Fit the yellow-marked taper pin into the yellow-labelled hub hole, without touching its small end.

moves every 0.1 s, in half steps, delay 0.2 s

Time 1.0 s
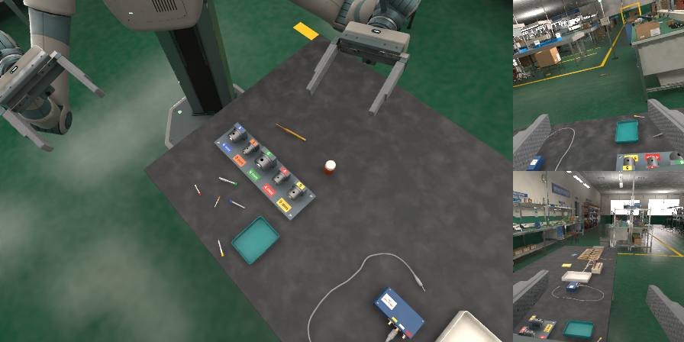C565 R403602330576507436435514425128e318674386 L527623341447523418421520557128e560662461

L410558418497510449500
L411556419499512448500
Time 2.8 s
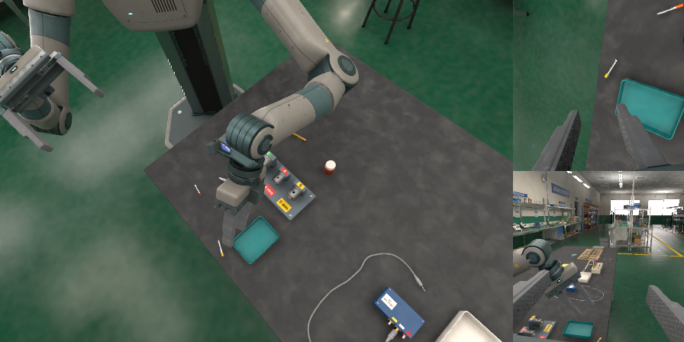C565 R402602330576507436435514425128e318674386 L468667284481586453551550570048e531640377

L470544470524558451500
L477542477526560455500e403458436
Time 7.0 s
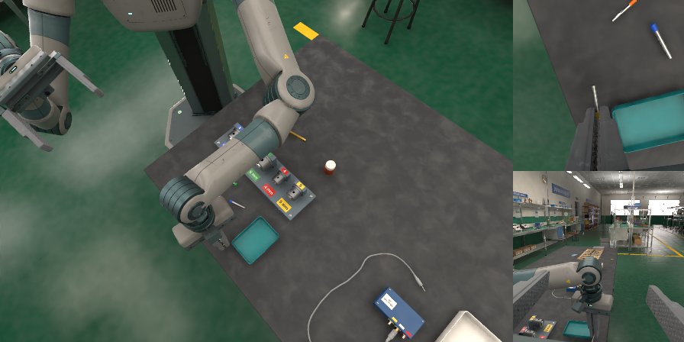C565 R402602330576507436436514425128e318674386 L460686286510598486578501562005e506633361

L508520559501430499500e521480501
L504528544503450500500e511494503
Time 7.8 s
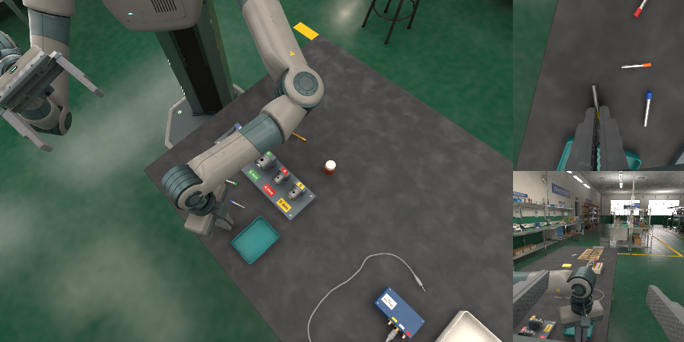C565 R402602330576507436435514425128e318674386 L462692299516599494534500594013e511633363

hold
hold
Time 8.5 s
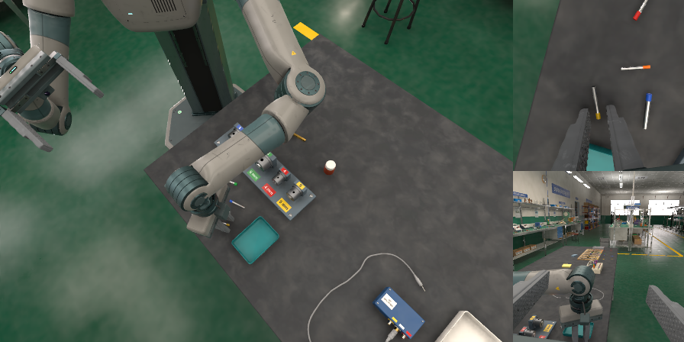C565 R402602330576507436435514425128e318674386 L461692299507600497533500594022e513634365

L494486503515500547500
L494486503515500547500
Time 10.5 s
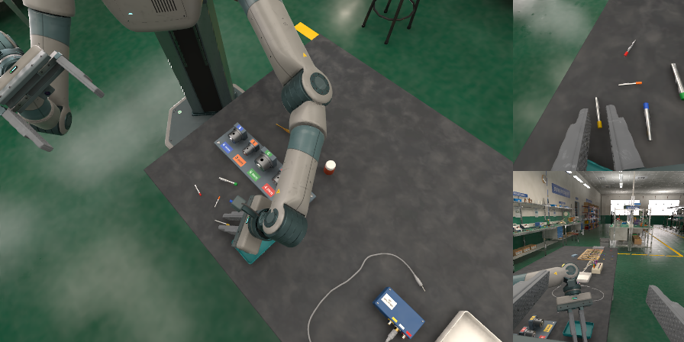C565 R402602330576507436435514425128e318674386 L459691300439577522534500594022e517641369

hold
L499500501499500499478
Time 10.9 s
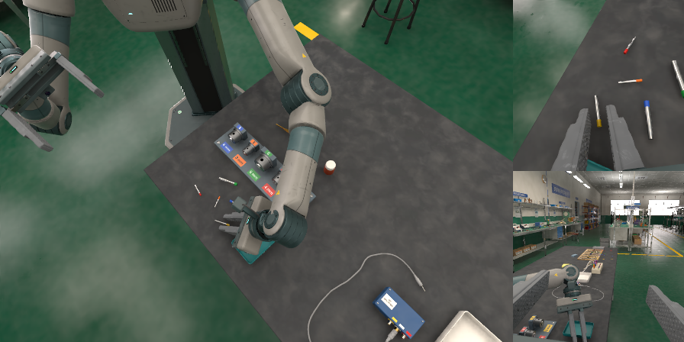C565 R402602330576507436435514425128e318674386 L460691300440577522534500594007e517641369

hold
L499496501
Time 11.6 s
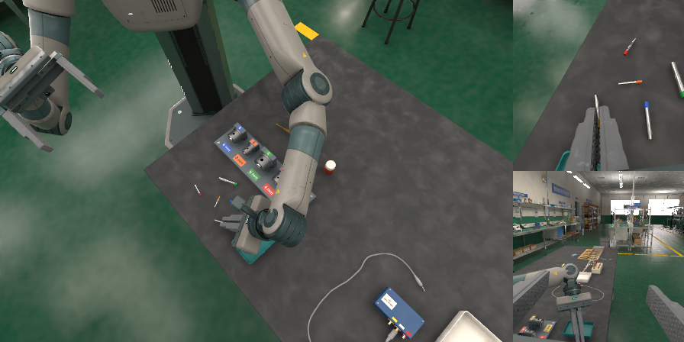C565 R402602330576507436435514425128e318674386 L460688300440577522534500594005e518640369

L497460503
L499474501501500501500
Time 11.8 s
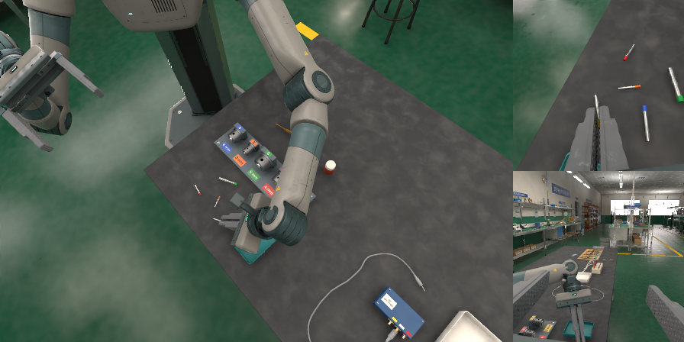C565 R402602330576507436435514425128e318674386 L459684300440577521534500594005e519639369

hold
hold
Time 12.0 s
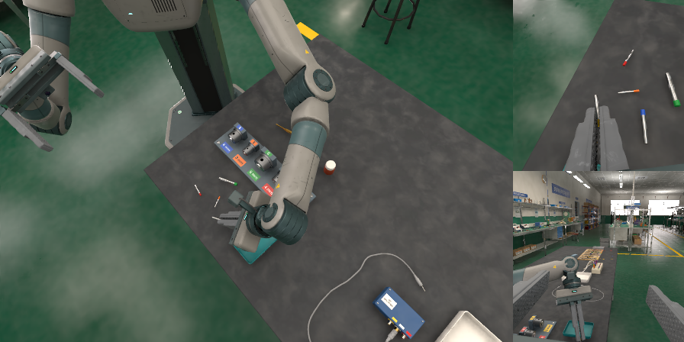C565 R402602330576507436435514425128e318674386 L459682300440577522534500594005e519638369

hold
hold
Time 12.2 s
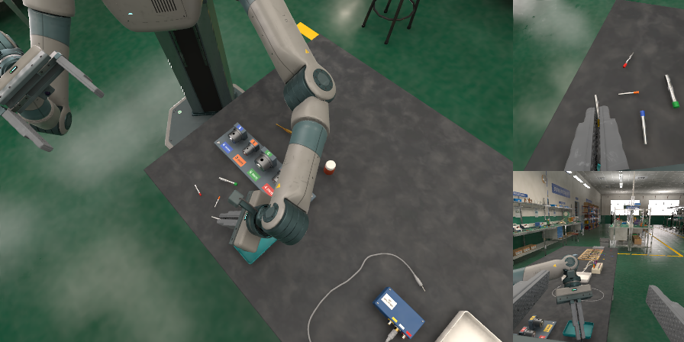C565 R402602330576507436435514425128e318674386 L459681300440577522534500594005e519638369

hold
hold
L497498503
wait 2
L501478504496500493500
L506456506493500484500
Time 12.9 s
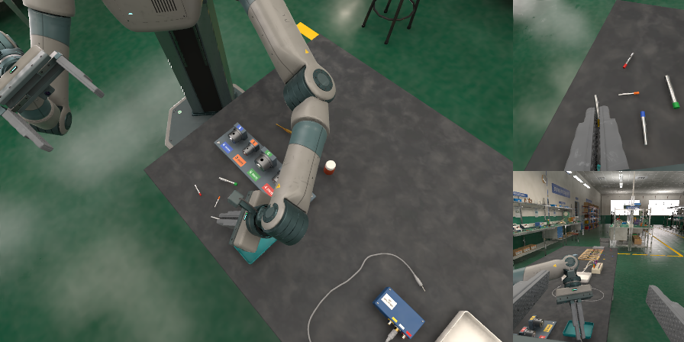C565 R402602330576507436435514425128e318674386 L459681300440577522534500594005e519638369

L516438510489500472500
L524436513487500462500e517458494
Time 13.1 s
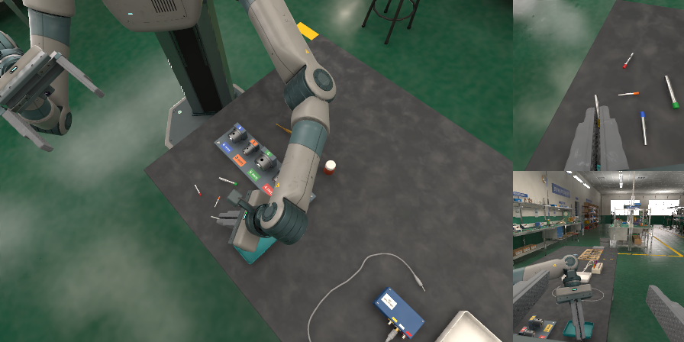C565 R403602330576507436435514425128e318674386 L459679300442579521534500594005e520636369

L534440517485500456500
L541446519483500452500e525444497
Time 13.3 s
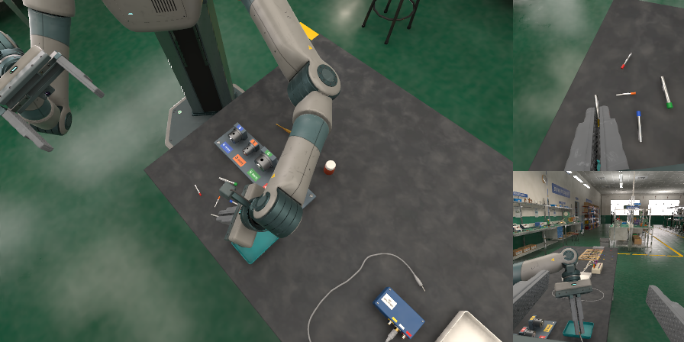C565 R402602330576507436435514425128e318674386 L461675301447583519534501594005e521635369

L551452523483500452500e537424500
L556458526483500452500e541416504
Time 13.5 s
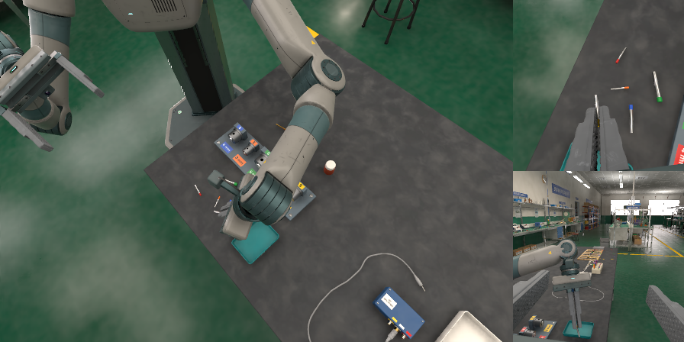C565 R402602330576507436435514425128e318674386 L464669303462591513534500594005e524629369

L565466528483500452500e542416509
L569472530483500452500e540420511
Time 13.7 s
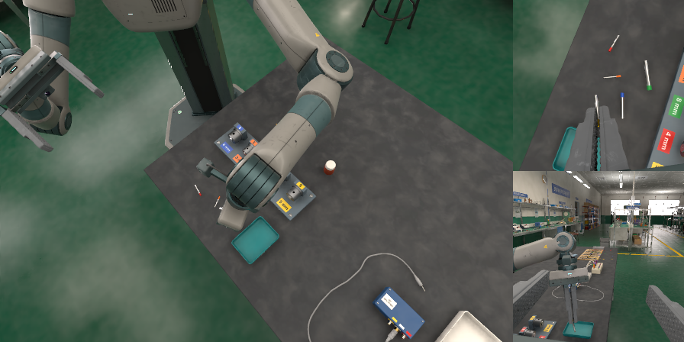C565 R402602330576507436435514425128e318674386 L469666304475596509534500594005e528622369

L572478533485500450500e532430513
L573482531485500450500e531428514
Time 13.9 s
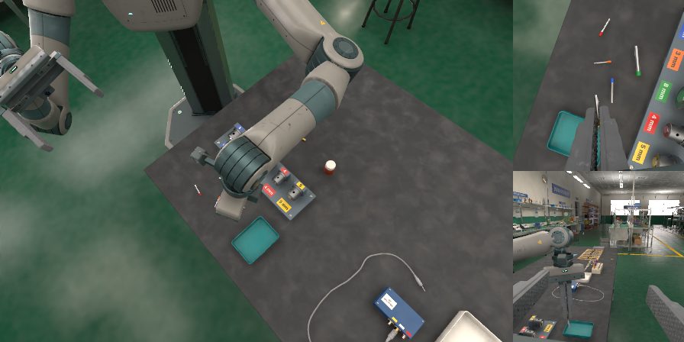C565 R402602330576507436435514425128e318674386 L474663307489599503534501594005e532615370

Re500502503 L575486533483500452500e525436514
L573492531483500452500e524436513
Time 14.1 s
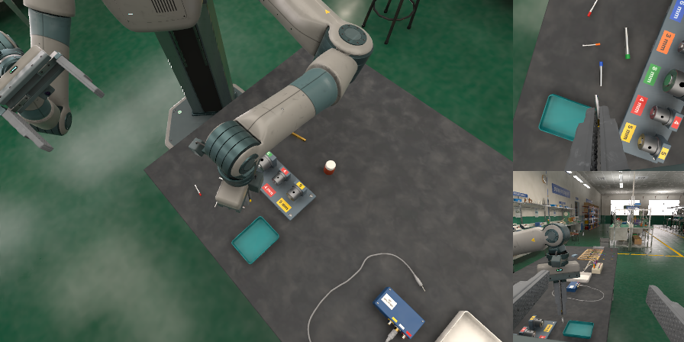C565 R402602330576507436435514425128e318674386 L480662309503600499534500594005e535609372

L573496531483500452500e518438513
Re500502506 L571504531483500452500e507444507
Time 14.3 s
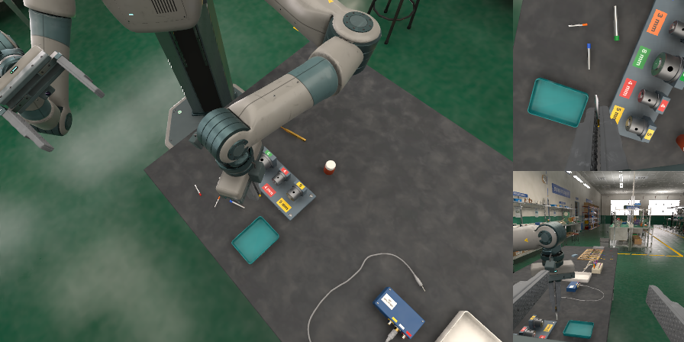C565 R402602330576507436436514425128e318674386 L487661311516598494534500594005e538604373

L568510528483500452500e499446501
L562516526483500452500e490448496
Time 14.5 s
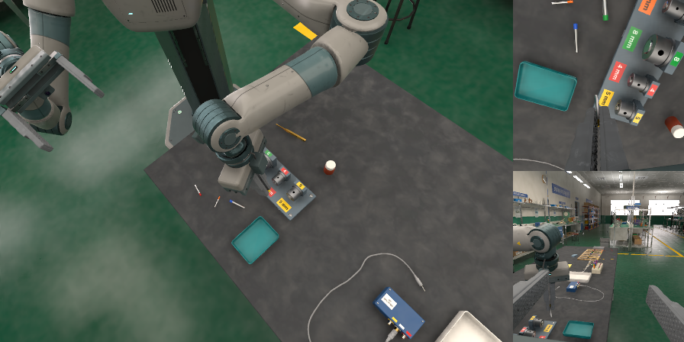C565 R403602330576507436435514425128e318674386 L491662313527596490534500594005e538601374

L557518523483500452500e473450484
L549522521483500452500e463454477
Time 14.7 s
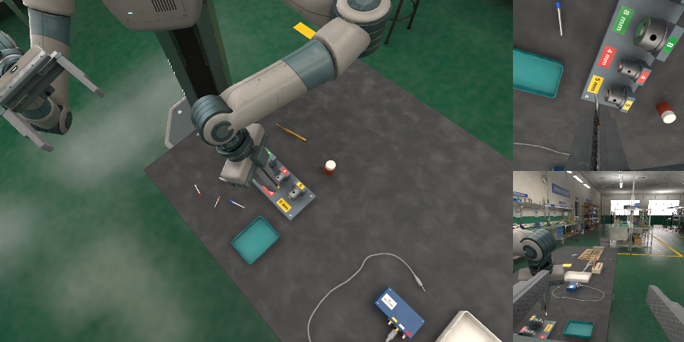C565 R403603330576507436435514425128e318674386 L498663316543589484534500594005e539595375

L540524517485500453500e456474470
L530526513485500459500e449488466
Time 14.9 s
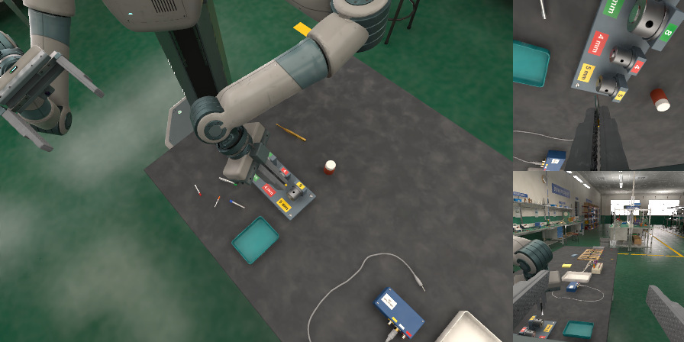C565 R403602330576507436435514425128e318674386 L502665317554582480534500594005e537591373

L520526509487500467500e451496467
L513526507490500476500e453500470
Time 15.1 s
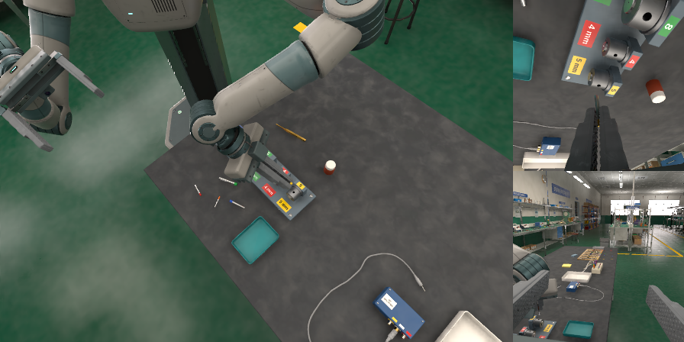C565 R402602330576507436435514425128e318674386 L505667319564573477534500594005e533589371

L507518504494500486500
hold
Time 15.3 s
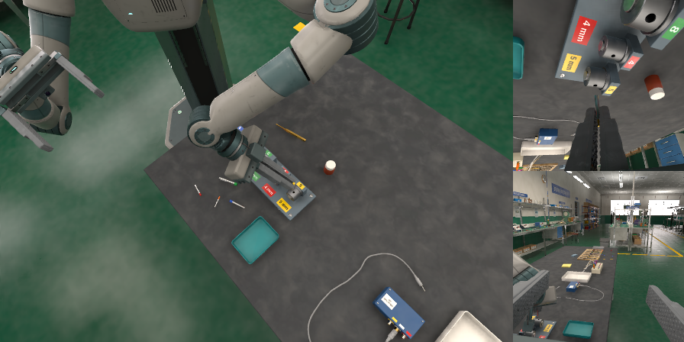C565 R402602330576507436435514425128e318674386 L507670319570567474534500594005e530589369

hold
hold
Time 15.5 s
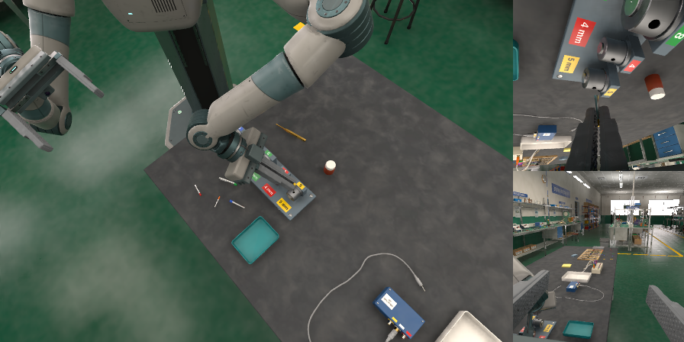C565 R402602330576507436435514425128e318674386 L507671319572564474534500594005e528589367

hold
hold
hold
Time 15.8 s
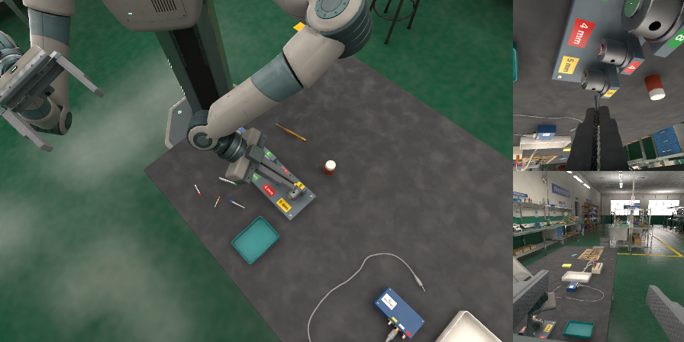C565 R402602330576507436435514425128e318674386 L507671319572565474534500594005e528589367

L497498500
L496500499
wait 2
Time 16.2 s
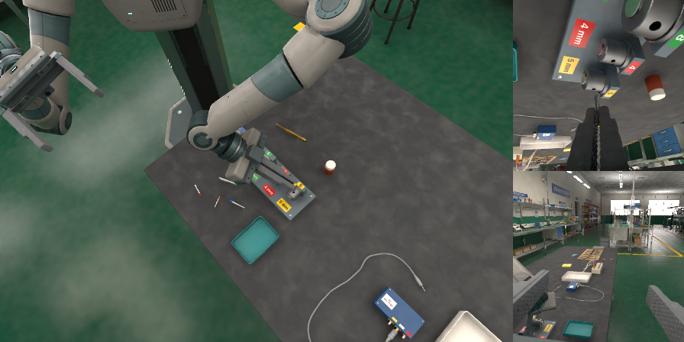C565 R402602330576507436435514425128e318674386 L507671319572565474534500594005e528589367

hold
hold
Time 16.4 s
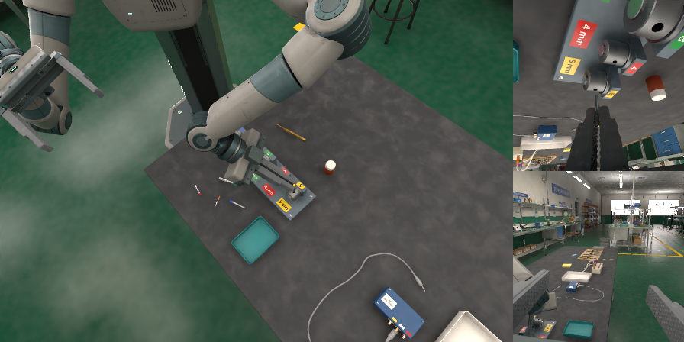C565 R402602330576507436435514425128e318674386 L507672319572565474534500594005e527589367

L500502503
L500506500
L500510500
L500510500
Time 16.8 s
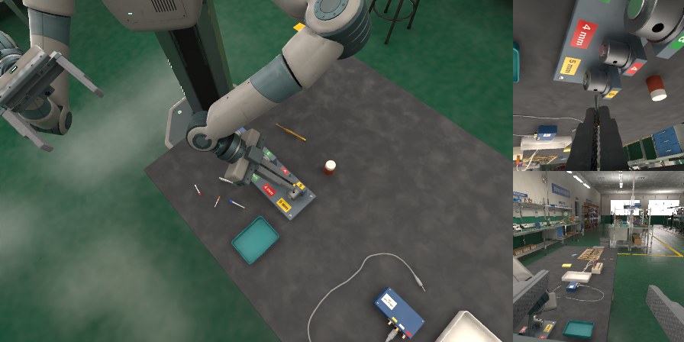C565 R402602330576507436435514425128e318674386 L507672319572565474534500594005e527589367

L500508503
L500506503
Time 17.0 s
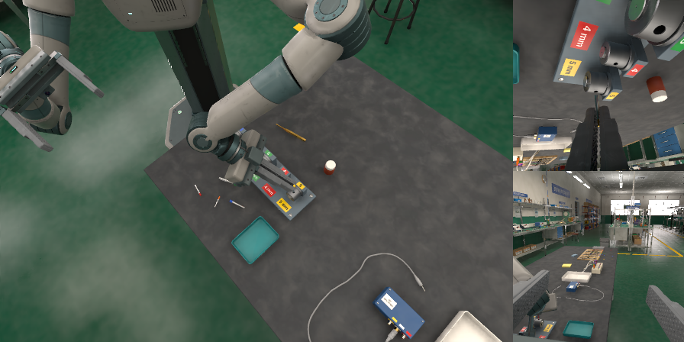C565 R402602330576507436435514425128e318674386 L507673318572565474534500594005e527590367

L500506503
L500506503
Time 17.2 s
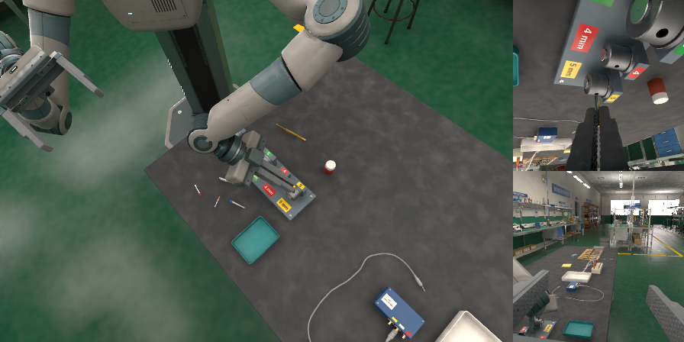C565 R402602330576507436435514425128e318674386 L507674318572564474534500594005e527590367

hold
hold
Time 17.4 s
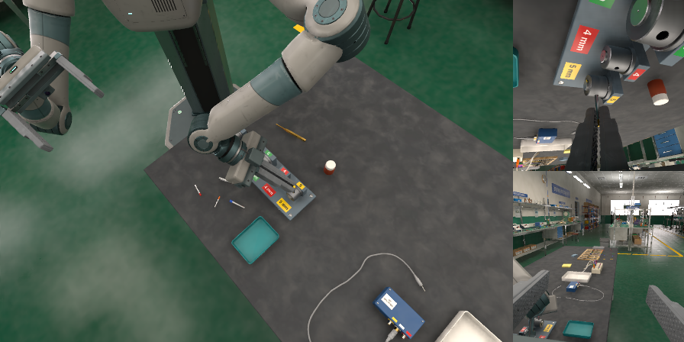C565 R402602330576507436435514425128e318674386 L507674319572565474534500594005e527591367

L499498501
hold
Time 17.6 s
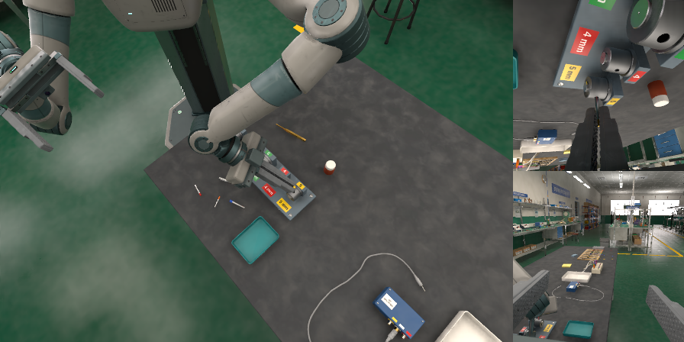C565 R402602330576507436435514425128e318674386 L507675319572565474534500594005e527591367

hold
L499502501
L500508503
L500512503
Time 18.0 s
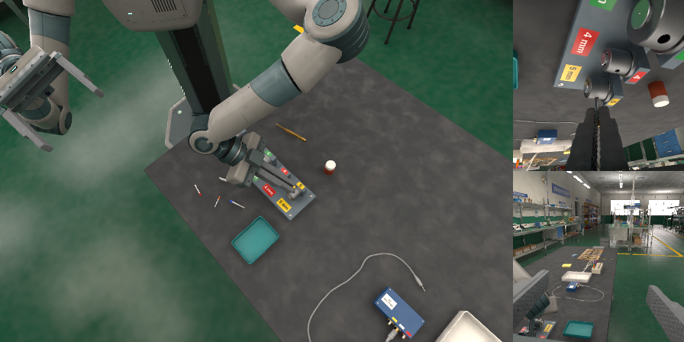C565 R402602330576507436435514425128e318674386 L507675319572565474534500594005e527591367

L500514503
L499510501504500510500
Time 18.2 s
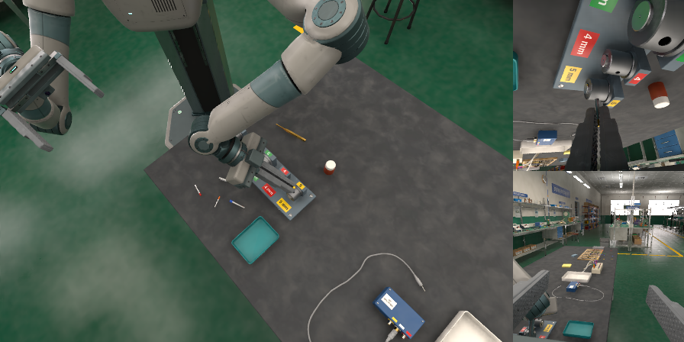C565 R402602330576507436435514425128e318674386 L507676319572565474534500594005e527591366

L497506503508500520500
L497502503510500530500
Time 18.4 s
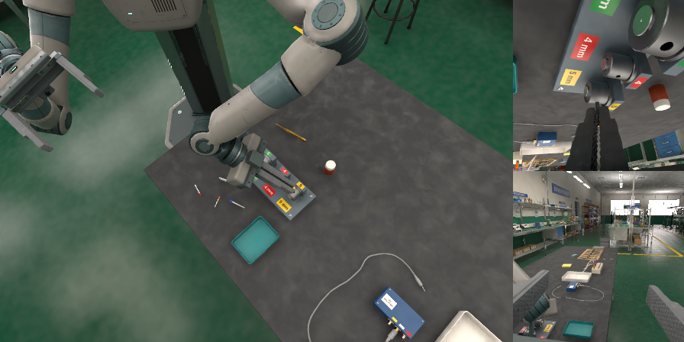C565 R402602330576507436435514425128e318674386 L507677319571565474534500594005e527592366

L497502503511500534500
L497500503513500535500
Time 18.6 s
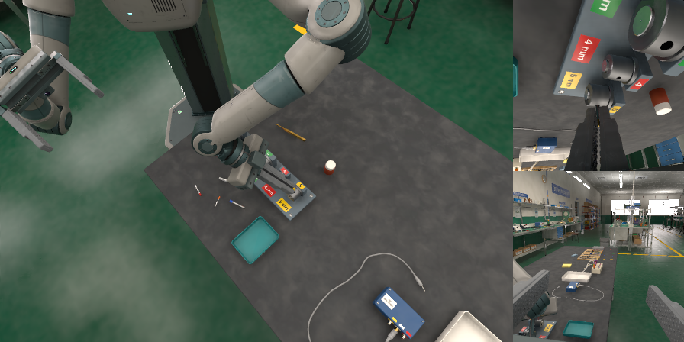C565 R402602330576507436435514425128e318674386 L507678319568569476534500594005e528592367

L497500503513500535500
L497500503513500535500
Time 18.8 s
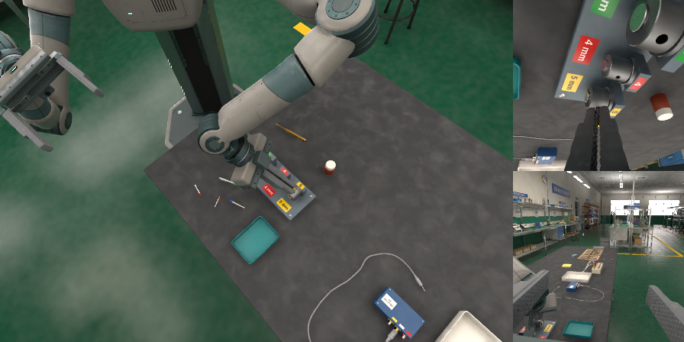C565 R403602330576507436435514425128e318674386 L507678319559578479534500594005e535591372

L497502503513500535500
L497502503513500535500
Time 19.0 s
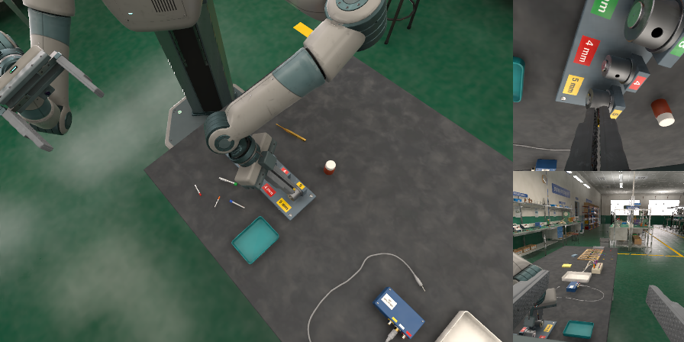C565 R402602330576507436435514425128e318674386 L506678319553583481534500594005e537591373

L497502503511500534500
L499500501507500524500
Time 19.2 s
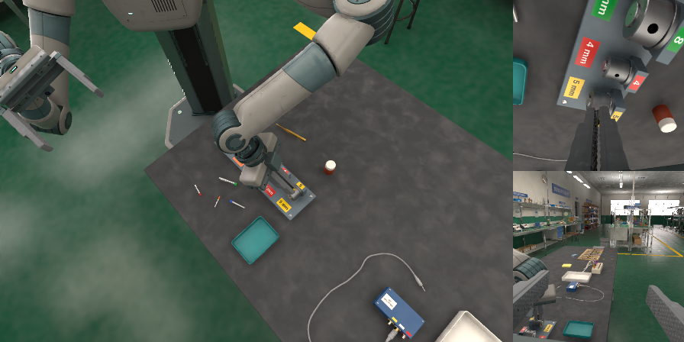C565 R402602330576507436435514425128e318674386 L506678319542589485534500594005e542591378

L499500501
L499500501501500504500
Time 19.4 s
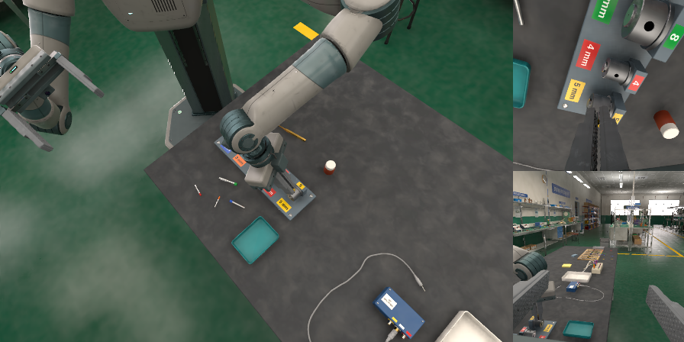C565 R402602330576507436435514425128e318674386 L506679319534593487534500594005e545592380

hold
hold
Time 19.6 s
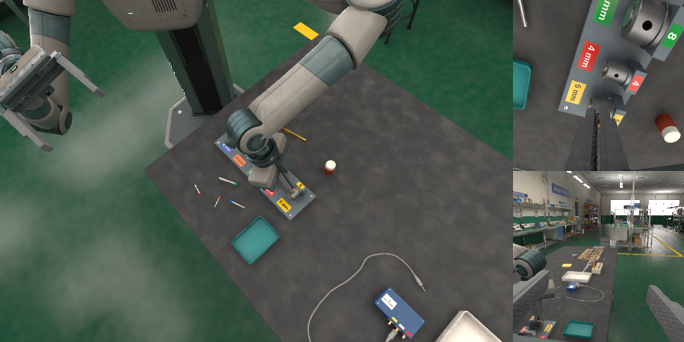C565 R403602330576507436435514425128e318674386 L506679319533594488534500594005e546592381

hold
hold
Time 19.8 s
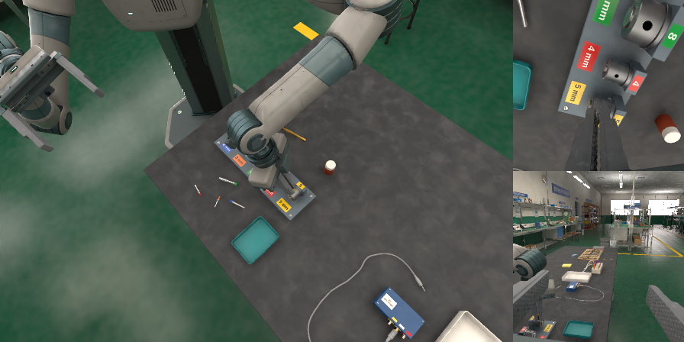C565 R403602330576507436435514425128e318674386 L506679319533594488534500594005e546592381

L500500503
L500506503
L500508503
L500510503
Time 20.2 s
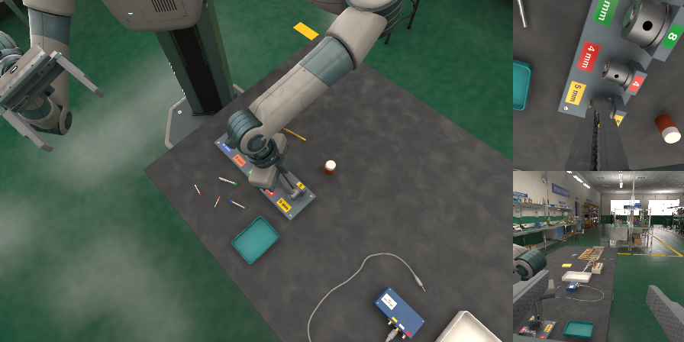C565 R403602330576507436435514425128e318674386 L506679319532594488534500594005e546592381

L500512503
L500514503
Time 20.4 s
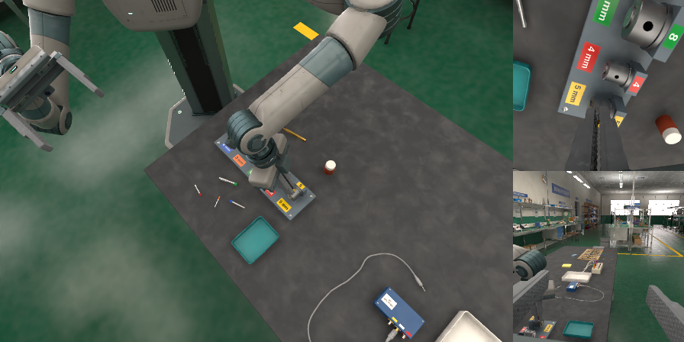C565 R402602330576507436435514425128e318674386 L506679319533594488534500594005e546592381

L500518503
L500520503
